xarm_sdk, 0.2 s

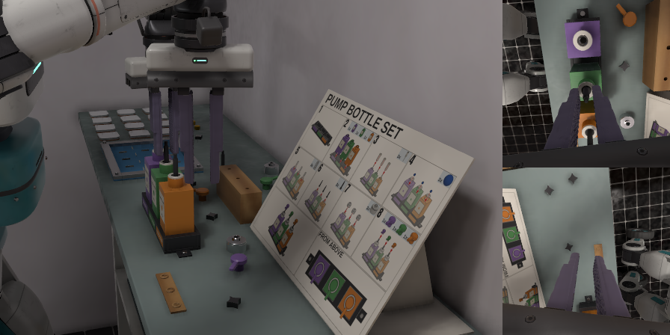R 390 -320 229, 0 0 -100, -99 14 0, 21. L 361 19 159, 0 0 -100, 98 22 0, 19. Base. Camera 307 -1092 509, 18 93 -33, 98 -18 2
right.set_servo_cartesian([390.3, -320.0, 229.0, -179.9, -0.1, -97.9])
right.set_gripper_position(141)
left.set_servo_cartesian([360.9, 18.7, 159.0, -179.9, 0.0, 102.7])
left.set_gripper_position(123)
base.move(0.0, 0.0, 0.0)

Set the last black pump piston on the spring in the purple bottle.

right.set_servo_cartesian([390.1, -320.2, 229.1, -179.9, -0.1, -97.9])
left.set_servo_cartesian([363.0, 21.1, 186.0, -180.0, 0.0, 102.7])
base.move(-0.2, 0.0, 0.0)
